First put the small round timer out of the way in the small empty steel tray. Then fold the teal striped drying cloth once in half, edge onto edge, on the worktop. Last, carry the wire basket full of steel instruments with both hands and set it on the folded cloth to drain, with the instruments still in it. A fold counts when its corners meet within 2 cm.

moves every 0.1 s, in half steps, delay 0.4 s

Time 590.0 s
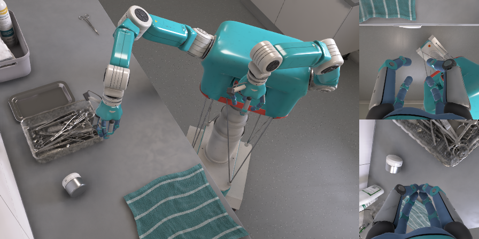C553 R474746412484592465591527530004t500491624i507500624m500508624r490500623e490702503 L583712426500600500404500529046t500530623i530500623m500470623r470500623e645680457

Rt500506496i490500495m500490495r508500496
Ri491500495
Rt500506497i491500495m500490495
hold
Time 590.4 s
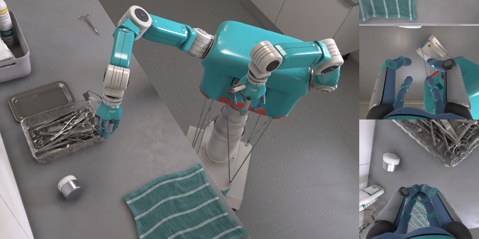C553 R474746412484592465591527530001t500493625i507500625m500507625r492500625e490702503 L583712426500600500404500529046t500530623i530500623m500470623r470500623e645680457

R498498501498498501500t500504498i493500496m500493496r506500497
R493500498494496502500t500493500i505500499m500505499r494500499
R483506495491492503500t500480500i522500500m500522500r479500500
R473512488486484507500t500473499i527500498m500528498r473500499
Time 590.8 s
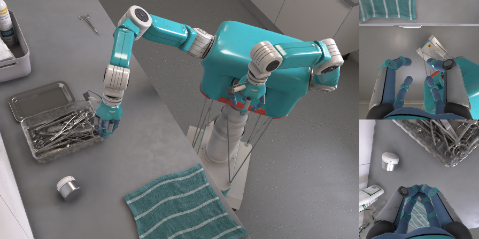C553 R474746412484592465591527530000t500493624i507500625m500507625r492500624e490702503 L583712426500600500404500529046t500530623i530500623m500470623r470500623e645680457

R466516482480480509500t500478499i524500499m500524499
R464518481478478510500
R462518482476476510500m500506500
R461518480476476510500t500499500
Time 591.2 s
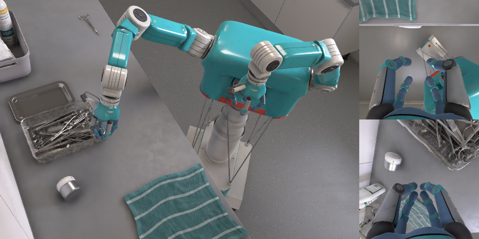C553 R470748410484589457588532535033t500476624i522500624m500522624r478500624e488704505 L583712426500600500404500529046t500530623i530500623m500470623r470500623e645680457

R459518480476478510500
R461518480475478509500
R459518480475476509500
R459518480478476510500
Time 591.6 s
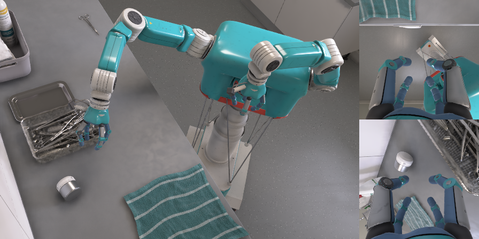C553 R462753405487579440578545543058t500464623i535500623m500535623r465500623e484710508 L583712426500600500404500529046t500530623i530500623m500470623r470500623e645680457

R461518480479476512500
R466518480479478512500
R467514484480480509500
R477510489485486505500
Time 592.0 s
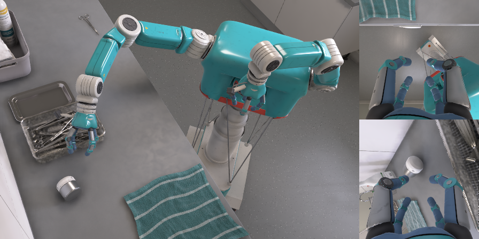C553 R453757399495566425567558547058t500464624i536500623m500535623r465500623e481719508 L583712426500600500404500529046t500530623i530500623m500470623r470500623e645680457

R487506494491492503500
hold
R499496503499498503500
hold
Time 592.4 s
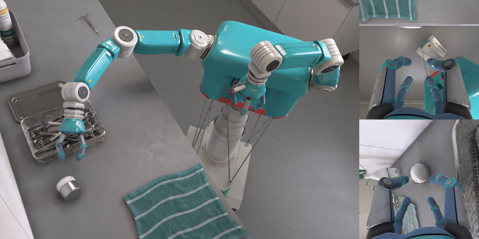C553 R446761395502555417557568546058t500464624i536500623m500535623r465500623e479729504 L583712426500600500404500529046t500530623i530500623m500470623r470500623e645680457

hold
Rt500486500i509500500m500509500r488500501
hold
Rm500509500r488500501
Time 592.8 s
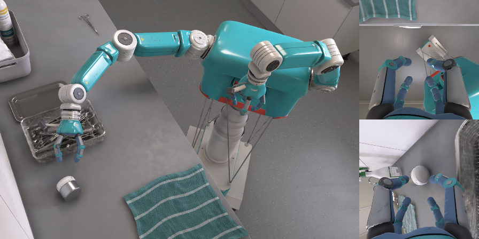C553 R446761395503553416555570546058t500464624i536500623m500535623r465500623e479730504 L583712426500600500404500529046t500530623i530500623m500470623r470500623e645680457

Rr488500500
Rm500503500r488500499
hold
hold
hold
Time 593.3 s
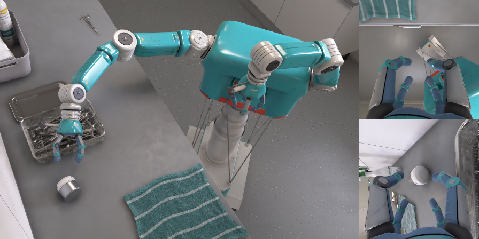C553 R446761395503553416555570546080t500451624i544500623m500544623r453500624e479730504 L583712426500600500404500529046t500530623i530500623m500470623r470500623e645680457

hold
R502500493500502500500
R501504485
R503510473503502501500
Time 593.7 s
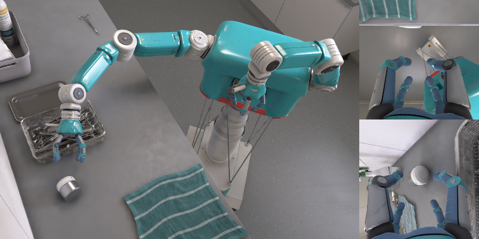C553 R446761395503553416555570546082t500450624i544500623m500546623r442500623e479730504 L583712426500600500404500529046t500530623i530500623m500470623r470500623e645680457

R505516465505502502500
R505518460
R504518463503502501500
R502518470503504501500
R500514475
